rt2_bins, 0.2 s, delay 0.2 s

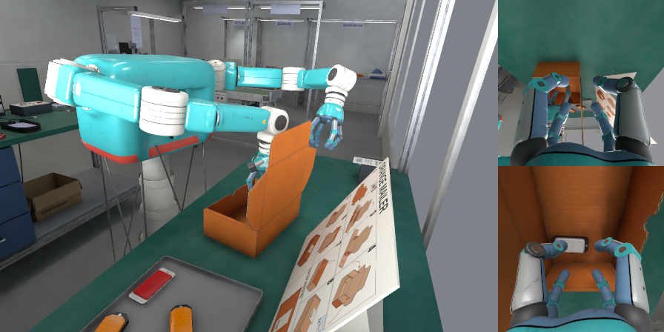R 471 25 86, 1 0 -100, -72 69 0, 56, tips 0 -35 123, 34 0 123, 0 35 123, -35 0 123. L 549 211 208, 1 -44 -90, 70 65 -31, 50, tips 0 32 123, 32 0 123, 0 -32 123, -32 0 123. Base. Camera 857 -648 475, -52 77 -37, 82 57 5

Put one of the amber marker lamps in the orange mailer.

0 129 87 130 127 128 111 104 128 128 128 128 128 128 128 128 128 128 128 128 128 128 128 128 128 128 153 128 128 128 128 128 128 128 128 128 128 128 128 128 128 128
